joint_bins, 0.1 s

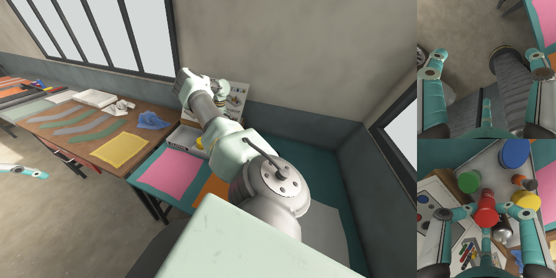R joints 101 31 114 69 47 79 28, 355 -690 151, 0 0 -100, 80 60 0, 38, tips 0 -27 146, 22 13 146, -25 14 145. L joints 106 14 -92 75 -115 118 -68, 550 46 348, 0 0 -100, 0 -100 0, 142, tips 0 82 147, 71 -41 147, -71 -41 147. Torso joints 443. Base. Head -60 42. Camera 69 -76 665, 37 -64 -67, -87 -50 0

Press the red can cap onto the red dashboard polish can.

127 128 128 128 129 128 128 42 128 128 128 128 128 128 128 128 128 128 128 128 128 128 128 128 255 128 128 128 128 128 128 128 128 128 128 128 128 128 128 128
